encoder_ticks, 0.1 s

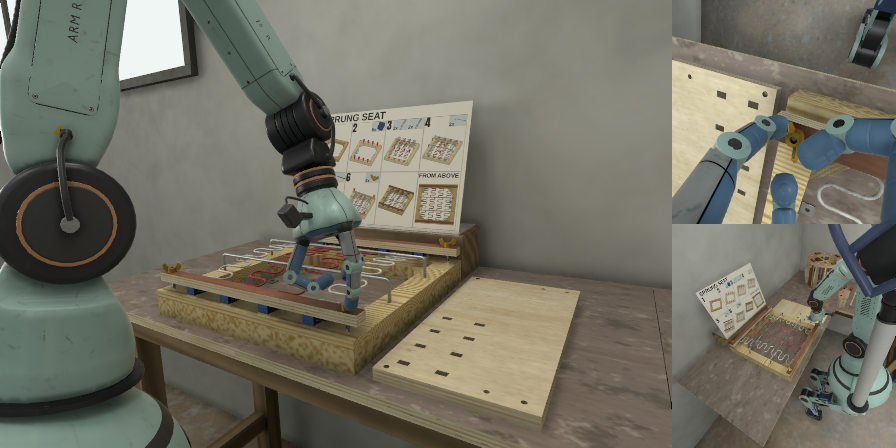R joints 21 -5 142 -32 36 -64, 210 -186 83, -12 -35 -93, 32 87 -37, 11, tips 0 -3 148, 17 10 109, -16 9 108. Torso joints 152. Base. Camera -234 -480 283, 81 56 -18, 56 -83 -4
2285,1994,3659,1689,2459,1321,11,0,-3,148,17,10,109,-16,9,108,152,0,0,2048

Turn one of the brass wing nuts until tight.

2278,1986,3669,1692,2465,1327,12,0,5,144,17,10,108,-16,9,108,152,0,0,2048
